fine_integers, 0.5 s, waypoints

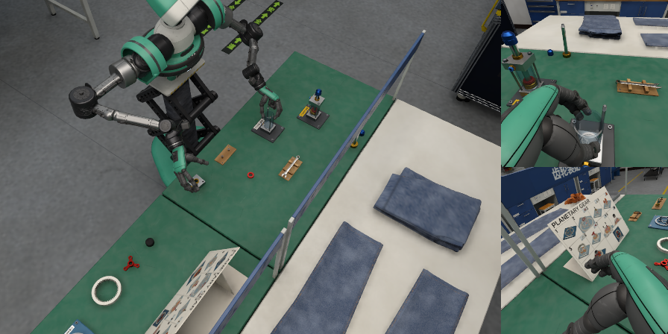R 525 -449 270, 70 27 -67, 34 -94 -2, 96, tips 15 -12 123, 21 106 124, 4 106 125, -13 107 122, -28 104 102. L 503 69 103, 28 -50 -82, -89 -46 -2, 40, tips 16 -18 124, 24 -73 125, 6 -73 125, -10 -43 56, -22 -42 50. Base. Camera 1125 -1016 1574, -30 45 -84, 82 57 2
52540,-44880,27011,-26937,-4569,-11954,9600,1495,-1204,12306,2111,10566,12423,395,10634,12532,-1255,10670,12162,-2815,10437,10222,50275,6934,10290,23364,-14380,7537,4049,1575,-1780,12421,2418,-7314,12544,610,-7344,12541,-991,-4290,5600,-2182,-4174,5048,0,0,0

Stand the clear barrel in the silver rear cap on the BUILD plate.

52538,-44869,27012,-26938,-4570,-11953,9600,1492,-1200,12307,2112,10562,12425,393,10631,12533,-1256,10666,12164,-2815,10434,10224,50184,6890,9265,23312,-14412,7443,2553,1610,-2960,12225,2265,-6675,12442,602,-6682,12326,-1009,-4273,5589,-2109,-4095,5114,-12,9,2
